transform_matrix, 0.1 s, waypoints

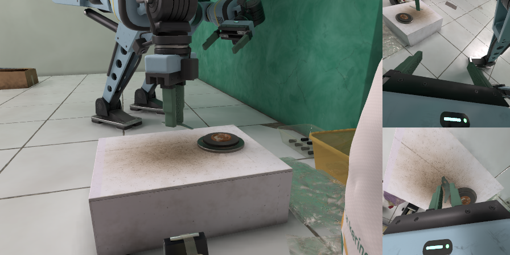R 477 -397 160, -1 -1 -100, -11 99 -1, 19. L 373 20 274, -22 -82 -53, -97 22 7, 110. Camera 773 -813 310, -50 81 -31, 85 52 -2
right matrix: -0.994 -0.107 -0.007 0.477 -0.107 0.994 -0.006 -0.397 0.008 -0.006 -1.000 0.160; gripper: 0.019
left matrix: -0.057 -0.974 -0.220 0.373 -0.527 0.216 -0.822 0.020 0.848 0.069 -0.525 0.274; gripper: 0.110

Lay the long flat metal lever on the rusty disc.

right matrix: -0.987 -0.158 -0.001 0.502 -0.158 0.987 -0.004 -0.379 0.002 -0.004 -1.000 0.158; gripper: 0.010
left matrix: -0.059 -0.974 -0.218 0.372 -0.525 0.216 -0.823 0.020 0.849 0.066 -0.525 0.275
